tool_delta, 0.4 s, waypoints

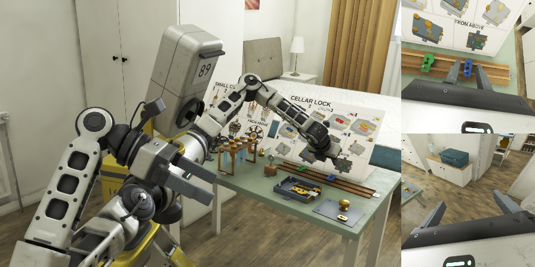R 11 281 514, 89 42 -17, -8 -22 -97, 110. L 500 558 1221, 48 73 48, 71 0 -71, 35. Base. Camera 652, 0 34 94, 100 0 0

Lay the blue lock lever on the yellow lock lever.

R500500499 L461509545504501495500 B500500500
